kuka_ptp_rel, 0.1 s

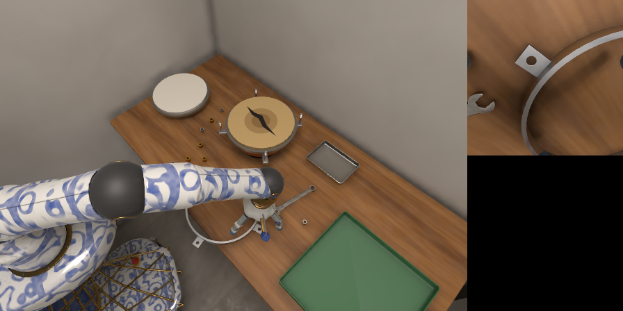R joints 23 66 23 70 -20 55 -135, 605 -72 800, -10 11 -99, -72 68 15, 142, tips 0 -81 147, 71 41 147, -71 41 147. Torso joints 568. Base. Camera 488 -382 1642, 13 54 -83, 94 -34 -7

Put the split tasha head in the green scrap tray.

PTP_REL {A1 0.13, A2 -0.82, A3 0.16, A4 0.37, A5 0.15, A6 0.45, A7 0.03}
SET_thumb({thumb_x 0.0, thumb_y 4.7, thumb_z 0.0})
SET_index({index_x -2.4, index_y -1.7, index_z 0.4})
SET_middle({middle_x 2.8, middle_y -1.7, middle_z 0.1})
